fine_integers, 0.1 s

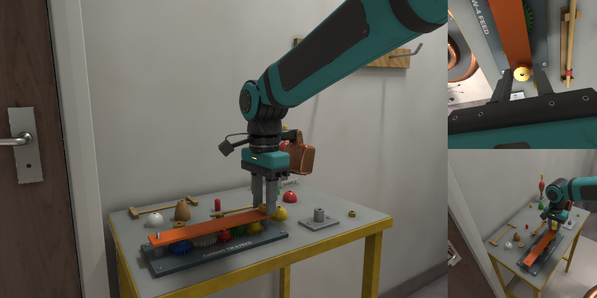R 523 242 58, 0 -1 -100, 84 54 0, 36. Camera -78 287 289, 98 7 -17, 6 -100 -2
52310,24245,5815,15073,27523,-69,3621

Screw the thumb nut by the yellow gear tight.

52279,24267,5790,6099,30779,-63,3621
